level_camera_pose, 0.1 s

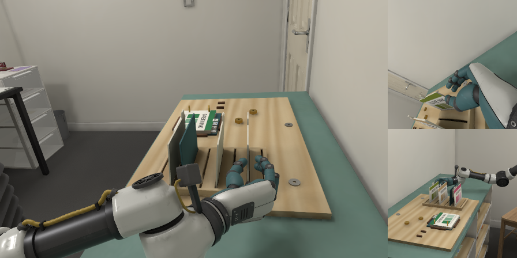R 82 291 442, 18 0 98, 98 8 -17, 13, tips 15 33 125, 24 60 125, 6 60 125, -10 40 66, -22 39 59. Base. Camera 404, -4 43 90, 100 9 0
R521573361518500598598508483013t500500500i500500500m500500500r500500500l500500500 B500500500

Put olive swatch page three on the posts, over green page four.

R520573362517500598598506483013m500499500
